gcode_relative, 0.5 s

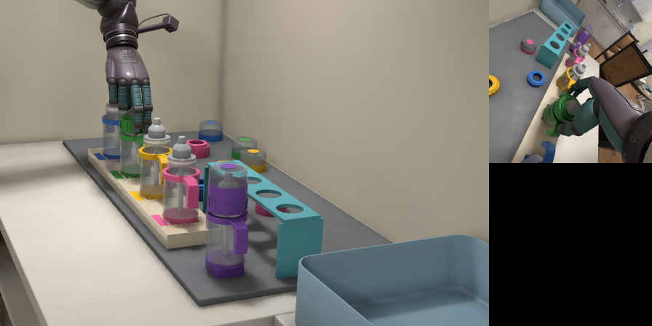R 545 80 941, 0 0 -100, -9 -100 0, 71, tips 14 2 124, 24 88 125, 6 89 126, -10 42 58, -22 41 52. Base. Camera 102 -1340 1315, 41 87 -29, 91 -41 4

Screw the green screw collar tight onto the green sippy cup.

G91 G1 X2.6 Y1.5 Z0.1 A0.3 B0.4 C57.5 S69.1
M100 (middle) 0.0 -1.3 0.1
M100 (ring) 0.1 -1.0 5.9
M100 (little) 0.5 -1.5 4.6
